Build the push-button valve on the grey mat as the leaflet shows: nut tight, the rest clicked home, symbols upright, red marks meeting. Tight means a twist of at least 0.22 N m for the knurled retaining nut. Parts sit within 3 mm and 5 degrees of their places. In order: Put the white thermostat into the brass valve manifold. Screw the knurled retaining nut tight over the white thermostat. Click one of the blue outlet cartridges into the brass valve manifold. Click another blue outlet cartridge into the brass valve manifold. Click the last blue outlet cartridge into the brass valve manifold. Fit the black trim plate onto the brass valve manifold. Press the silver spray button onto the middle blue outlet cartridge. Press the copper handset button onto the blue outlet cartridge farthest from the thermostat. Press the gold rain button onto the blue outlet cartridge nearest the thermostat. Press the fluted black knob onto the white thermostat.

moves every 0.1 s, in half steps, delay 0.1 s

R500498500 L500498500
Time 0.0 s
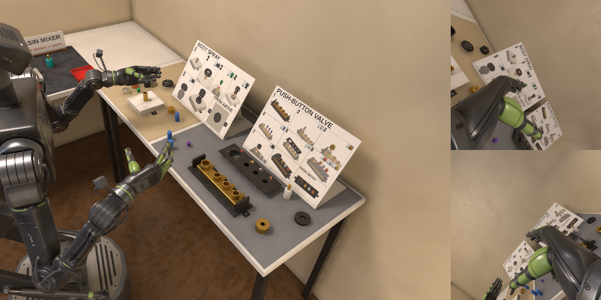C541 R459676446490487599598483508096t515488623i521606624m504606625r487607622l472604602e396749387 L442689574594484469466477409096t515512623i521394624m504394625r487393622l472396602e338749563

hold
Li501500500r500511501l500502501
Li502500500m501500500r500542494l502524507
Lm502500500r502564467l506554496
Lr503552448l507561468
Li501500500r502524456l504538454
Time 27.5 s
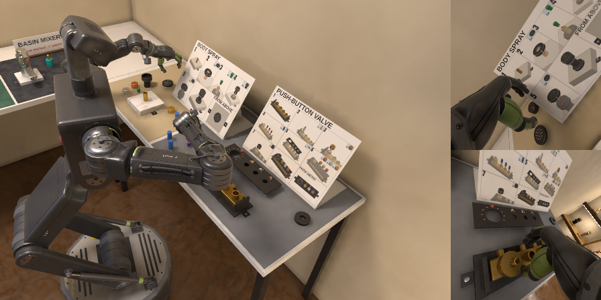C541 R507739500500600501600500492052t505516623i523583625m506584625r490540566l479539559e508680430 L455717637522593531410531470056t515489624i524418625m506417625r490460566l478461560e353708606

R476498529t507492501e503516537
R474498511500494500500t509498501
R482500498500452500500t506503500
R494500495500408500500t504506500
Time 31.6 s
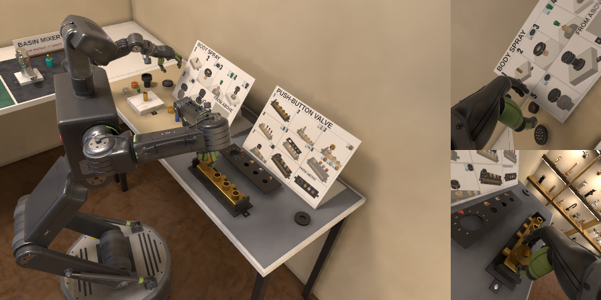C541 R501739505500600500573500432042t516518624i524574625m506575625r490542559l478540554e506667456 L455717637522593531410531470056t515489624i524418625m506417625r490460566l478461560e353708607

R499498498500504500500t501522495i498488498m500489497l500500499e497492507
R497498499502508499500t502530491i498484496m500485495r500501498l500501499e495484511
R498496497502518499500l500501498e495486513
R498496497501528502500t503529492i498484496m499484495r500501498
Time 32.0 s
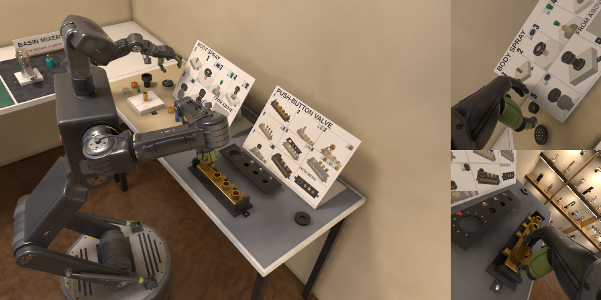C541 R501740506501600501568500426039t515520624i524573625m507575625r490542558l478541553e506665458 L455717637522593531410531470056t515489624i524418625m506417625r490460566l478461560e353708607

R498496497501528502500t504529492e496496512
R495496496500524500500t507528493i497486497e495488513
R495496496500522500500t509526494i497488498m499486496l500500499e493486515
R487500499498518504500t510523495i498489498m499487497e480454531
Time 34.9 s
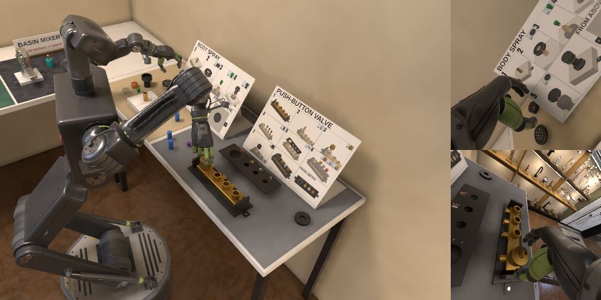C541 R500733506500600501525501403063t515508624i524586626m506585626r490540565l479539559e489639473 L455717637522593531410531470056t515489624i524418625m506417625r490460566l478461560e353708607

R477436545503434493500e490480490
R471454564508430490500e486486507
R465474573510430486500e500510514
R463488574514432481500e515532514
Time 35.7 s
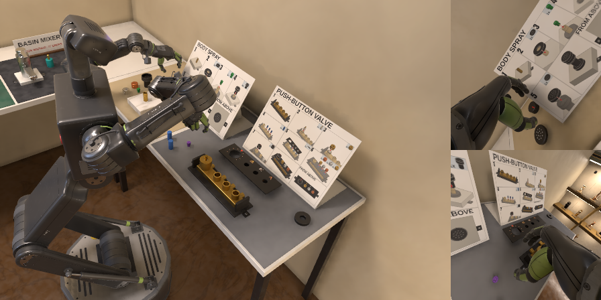C541 R488721534516596524595492469064t515507624i524586626m506586626r490540565l479539559e493644472 L455717637522593531410531470056t515489624i524418625m506417625r490460566l478461560e353708607

R467512572514436471500e518568522
R465514573503436476500e514568520
R465518575491434480500e511566516
R468520578483434483500e509562513
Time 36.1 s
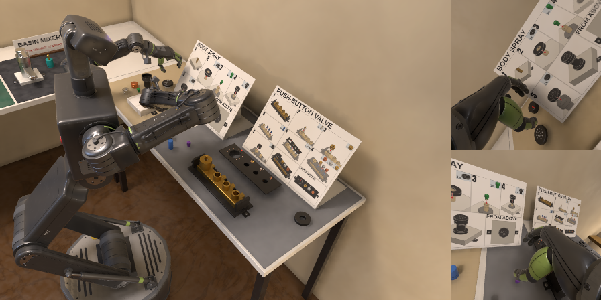C541 R480724551518591538596475515064t515507624i524586626m506586626r490540565l479539559e497659477 L455717637522593531410531470056t515489624i524418625m506417625r490460566l478461560e353708607

R471522578476436487500e505560514
R472522575470436492500e502560513
R473524574467436494500e497560517
R473528574464436498500e488562528
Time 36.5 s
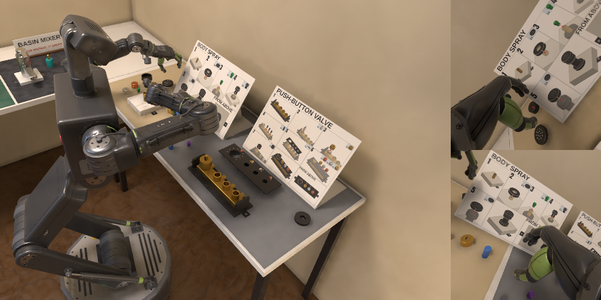C541 R473728568510596527573475563064t515507624i524586626m506586626r490540565l479539559e498672480 L455717637522593531410531470056t515489624i524418625m506417625r490460566l478461560e353707607

R474532571467434501500e479564536
R474534569468434503500e471550542
R476536558475442503500
R482534541485452503500
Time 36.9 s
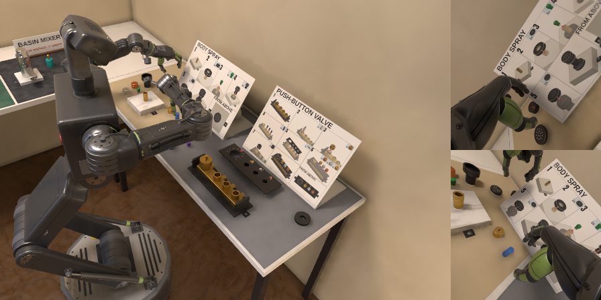C541 R466736585502600503529496596064t515507624i524586626m506586626r490540565l479539559e492685489 L455717637522593531410531470056t515489624i524418625m506417625r490460566l478461560e353708607

R490524521494468502500
R496510505
R499502498501498502500
hold
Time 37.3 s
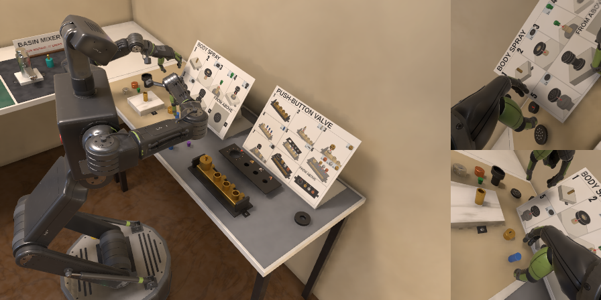C541 R465740588501600501515499599064t515507624i524586626m506586626r490540565l479539559e490687491 L455717637522593531410531470056t515489624i524418625m506417625r490460566l478461560e353708607

hold
R496520498t500513500i500489500m500488500e493524505
R495540496e491546501
R496536498t500512500i500489500m500488500
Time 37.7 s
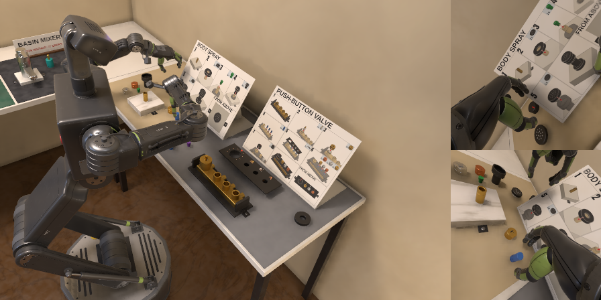C541 R464743588500600501515499599053t515513624i524581626m506580626r490540565l479539559e490689491 L455717637522593531410531470056t515489624i524418625m506417625r490460566l478461560e353708607

R499522498t500510500i500487500m500487500
Rt500509500i500486500m500487500
Rt500509500i500487500m500489500
Rt500510500i500493499
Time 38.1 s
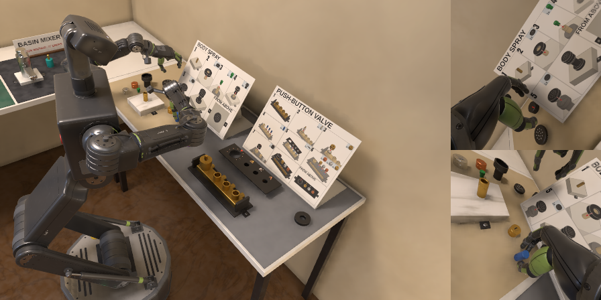C541 R464748588500600501516499599024t515526624i524565626m506564626r490540565l479539559e489694491 L455717637522593531410531470056t515489624i524418625m506417625r490460566l478461560e353708607

Rt501506498i499495498m500496498
Rt502515495i498491497m500491496r500501498l500500498
Rt502518494i498489497m500488495r500500497
R501490497t501518494l501500497
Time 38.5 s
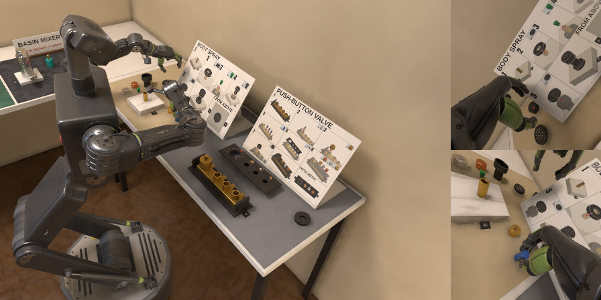C541 R464747588500600501516499599012t516532623i523558625m506560625r490540564l479539558e489694491 L455717637522593531410531470056t515489624i524418625m506417625r490460566l478461560e353708607

R499478498t500513496i499493498m500492497r500500497
R498462497t500512496i499495498m499493497r500500497l501501497
R498454497t500510497i499496498m499494497
R501468497t500508498i499497499m500495498r500500497l500500498
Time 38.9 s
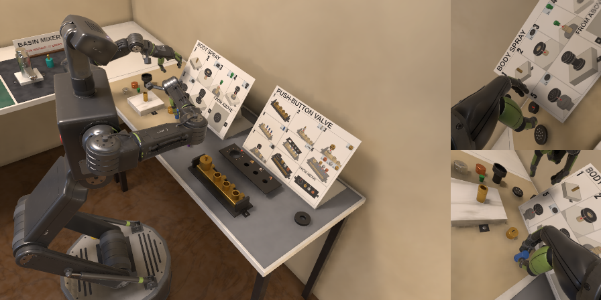C541 R464742588500600501516499599012t515531624i524557625m506559625r491540561l479539555e489692491 L455717637522593531410531470056t515489624i524418625m506417625r490460566l478461560e353708607

Rt500507498l500500498
Ri500497499m500496498r499501497l500500498
Rt500507498l500501498
R499494496t500506498i500498499
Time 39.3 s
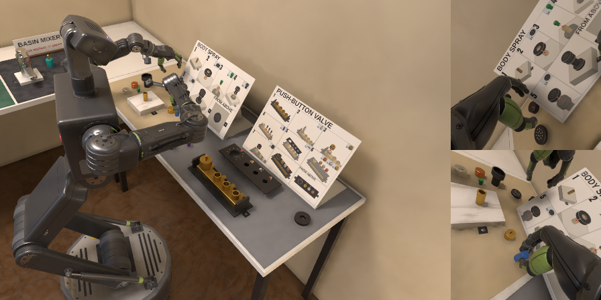C541 R464740588500600501516499599013t515531624i524557625m506559625r490540558l479540553e489690491 L455717637522593531410531470056t515489624i524418625m506417625r490460566l478461560e353708607

R506476481500506500500r500501499l500501499
R517456464500514500500t500508498i499497499l500501499
R532450437500520500500t500509498m500495498r500502499
R542452413500524500500t500511497i499496499m500494498l500501499e545472435
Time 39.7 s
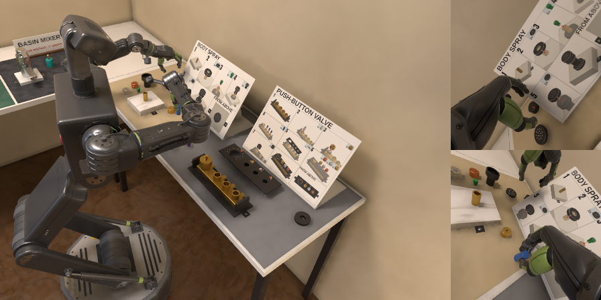C541 R468732580501600501524499597013t515531624i524558625m506559625r490542556l478541551e495687485 L455717637522593531410531470056t515489624i524418625m506417625r490460566l478461560e353708607

R547456399500528500500t500513496i499495498m500493497e545472425
R549462395500528500500t500514496i499494498m500492497e541476418
R549470395498528501500e536480415
R551472394498528501500t500513496
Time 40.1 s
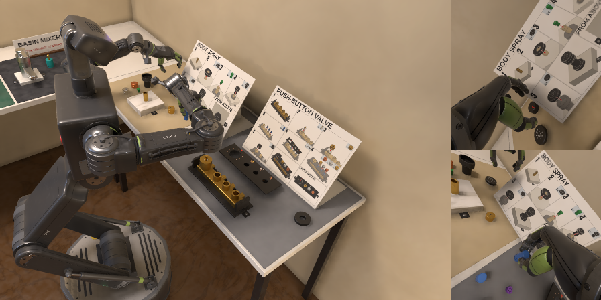C541 R478725561501600502542498591012t515532624i524557625m506559625r490543556l478542551e503683471 L455717637522593531410531470056t515489624i524418625m506417625r490460566l478461560e353708607

R550478393498528501500t500512496
R552478392498526501500
R553482390498526501500t500511497i499496499m499493497e511488400
R552486392498528501500t500510497e503488403
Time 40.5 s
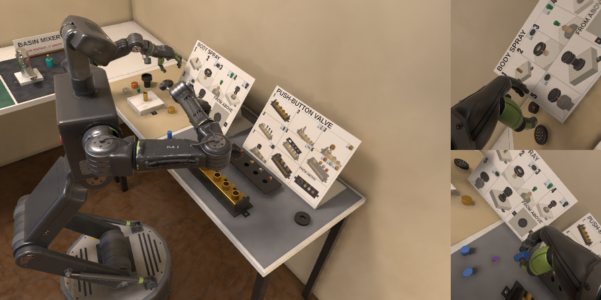C541 R492720535501600501562499579012t515531624i524557625m506559625r490543556l478542551e509680445 L455717637522593531410531470056t515489624i524418625m506417625r490460566l478461560e353708607

R552490392498528501500e497496400
R553494390498528501500e488500399
R552498392500528500500e481502399
R552502392500526500500t500507499i499497499m500495498e471502398
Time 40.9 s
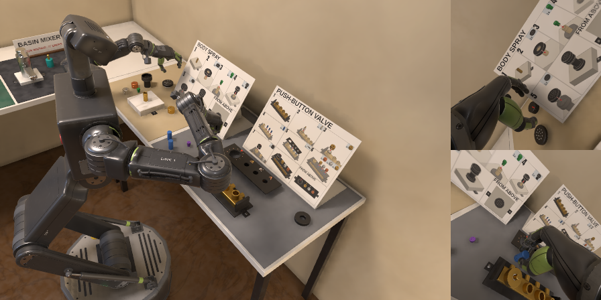C541 R504719512501600501577499564012t515531624i524557625m506559625r490543556l478542551e507679421 L455717637522593531410531470056t515489624i524418625m506417625r490460566l478461560e353708607

R552508392498526501500t499506499i499498499e467504399
R551516394498528501500t499505499m500496498e459508409
R550530400500528500500e455512414
R544544409500524500500t500505498i500499499
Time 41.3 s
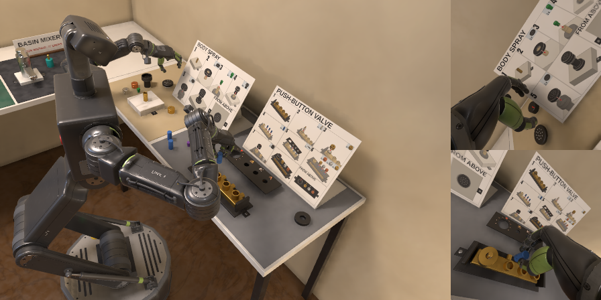C541 R514722492500600501587499548013t514531624i523557625m506559625r490543556l478542551e501681405 L455717637522593531410531470056t515489624i524418625m506417625r490460566l478461560e353708607

R529550436497520499500i500499500m500497499l500500501
R515548465497516499500
R506530488t500509498i499496499m500495498
Rt500511497i499495498m500493497l501500500
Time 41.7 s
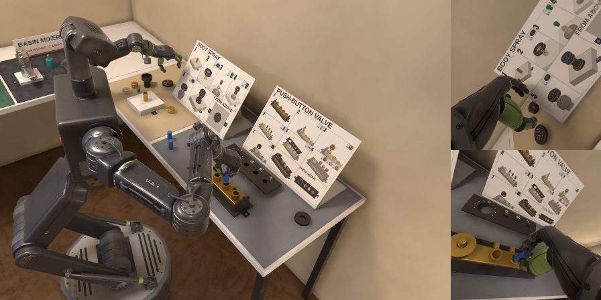C541 R520733480500600500593500536013t515531623i524558625m506560626r490543556l478542551e494685394 L455717637522593531410531470056t515489624i524418625m506417625r490460566l478461560e353708607

Rt500512497i499494498m500492497
R499498498t500509498i499496499m500493497
Rt501511497i499495499m500492497
R501502497t501518494i499492497m500490495
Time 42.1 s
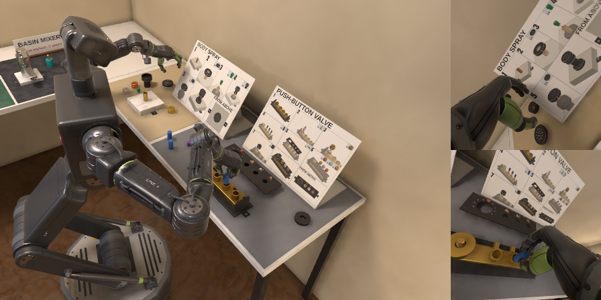C541 R521733480500600500593500536012t514531624i523557625m506559625r490543556l478542551e494685394 L455717637522593531410531470056t515489624i524418625m506417625r490460566l478461560e353708607

R502506499
R500510500m500489495
R500512500
R499516498
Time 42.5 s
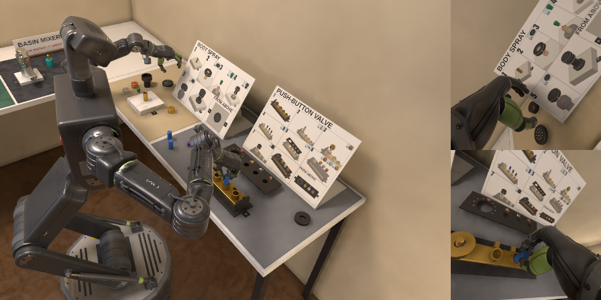C541 R521735481500600500593500536011t514531624i524556625m507559625r490543556l478542551e494686394 L455717637522593531410531470056t515489624i524418625m506417625r490460566l478461560e353708607

R499522498t502517495i498494498
R499526498
R498530497
R498526497t502519494i498492497m498489495
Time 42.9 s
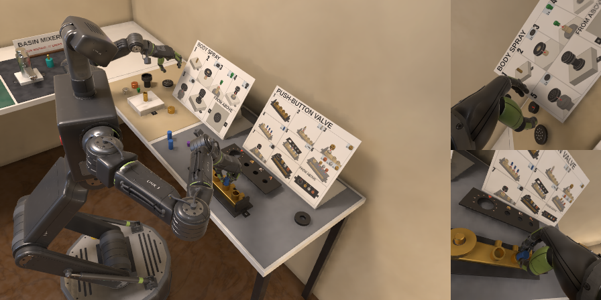C541 R521739481501600501593499536011t515531624i524556625m507559625r490543556l478542551e494688394 L455717637522593531410531470056t515489624i524418625m506417625r490460566l478461560e353708607

R498526497t502521493m498488495
R501520497t502522493i498491497
hold
hold
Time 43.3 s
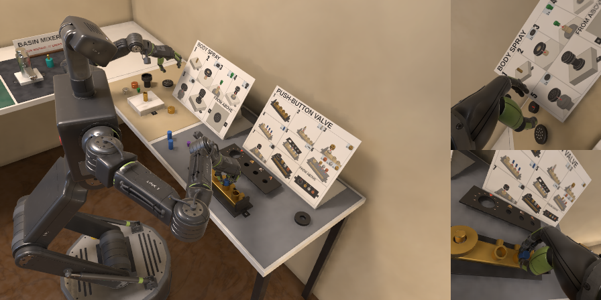C541 R521741481501600501593499536010t514531624i524555625m505558625r490543556l478542551e494689394 L455717637522593531410531470056t515489624i524418625m506417625r490460566l478461560e353708607

hold
R499506496t503520493i498492497m500489496
R499500496
R499498496
R499496496500502500500t502518494i498493497m500490495
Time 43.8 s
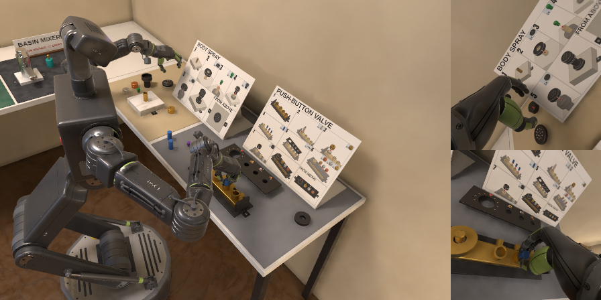C541 R521740481500600500593500536011t515531624i524556625m506558626r490543556l478542551e494689394 L455717637522593531410531470056t515489624i524418625m506417625r490460566l478461560e353708607

hold
R499496498t502516495
Rm500490496
hold
Rt501513496i499495498m500493497
R499498498t500504499i500498499m500497499
Rt500499500i500501500m499501500
R499500498t500497500i500503500m499503500
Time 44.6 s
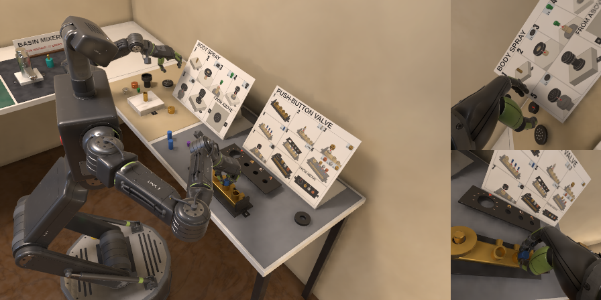C541 R521740481501600500594499535013t515530624i524557625m506559626r490543556l478542551e494689394 L455717637522593531410531470056t515489624i524418625m506417625r490460566l478461560e353708607

Rt500495500i500505500m500505500
R499498498t500484500i500519500m500517499r500499502l501498502
R499492498i499518500m500518499r500498506l500499503
R499468498t500490500i499516500r500500505l500498506
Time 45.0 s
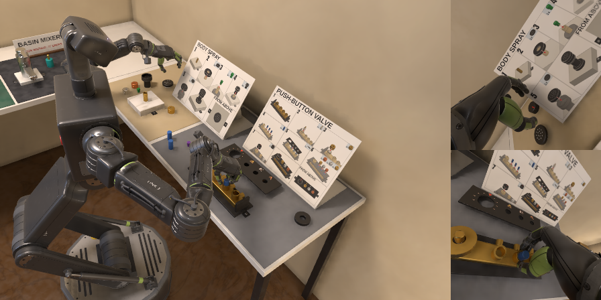C541 R521740481500600500594500535041t515517624i524572625m506574625r490541558l479540553e494689394 L455717637522593531410531470056t515489624i524418625m506417625r490460566l478461560e353708607

R495448506502498499500i500507500m500505500r500499503e504476502
R474448540502492499500r500500502l500500503e523478530
R452460575502488496500r500500502l500500502e543488565
R437478592502488496500r500500502e551498584
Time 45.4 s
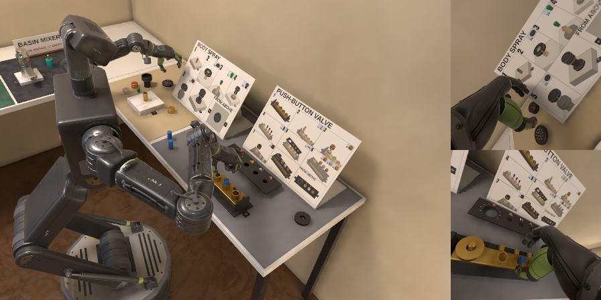C541 R517731486501600501592498539050t514514624i524579625m506579625r490541562l478540557e496685397 L455717637522593531410531470056t515489624i524418625m506417625r490460566l478461560e353708607

R432488595504486495500r500500502
R429496595504486495500r500500502l501500501
R428500593505486497500r500500502
R427504592507486495500e522512616
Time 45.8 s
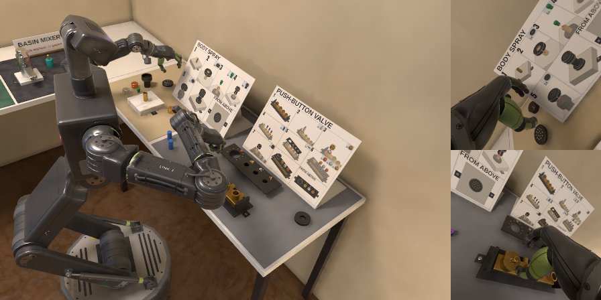C541 R499729510505600505587493549050t515514624i524579625m506579625r490541565l479540559e507687425 L455717637522593531410531470056t515489624i524418625m506417625r490460566l478461560e353708607

R426506590510486493500r500499501e512514613
R424508587511486495500e503516610
R423512585509486499500e493518609
R423514585503486501500e485516612
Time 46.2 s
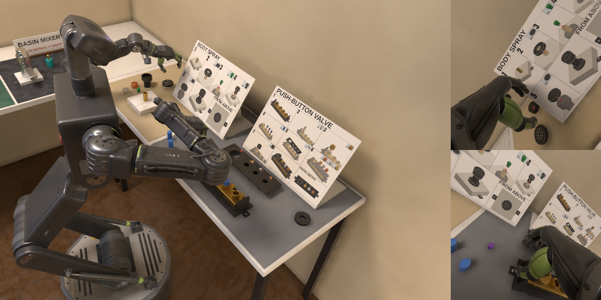C541 R485731528507599511582488556050t515514624i524579625m506579625r490540566l479540559e508689444 L455717637522593531410531470056t515489624i524418625m506417625r490460566l478461560e353708607

R421516583499486503500e475514612
R422522581492486506500e465510611
R427524577484486509500
R442526560486490507500
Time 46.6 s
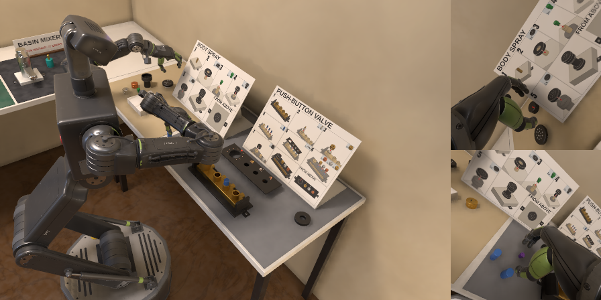C541 R467735546503600507576493565050t515514624i524579625m506579625r490540566l479540559e503692469 L455717637522593531410531470056t515489624i524418625m506417625r490460566l478461560e353708607

R460526537491492504500
R481516515
hold
hold
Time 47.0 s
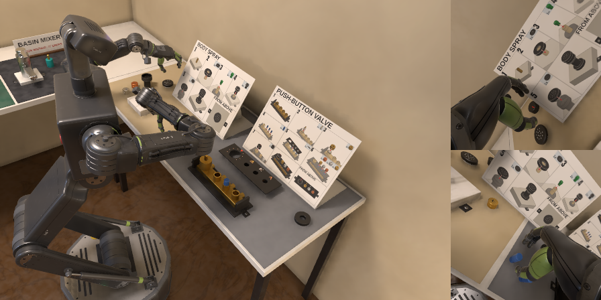C541 R460740553500600500572499569050t515514624i524579625m506579625r490540566l479540559e496695481 L455717637522593531410531470056t515489624i524418625m506417625r490460566l478461560e353708607

hold
R501522497t500506500i500494500m500494500
R501542497t500512500i500488500m500488500e493530497
R501534497t500512500i500488500m500488500e495528496
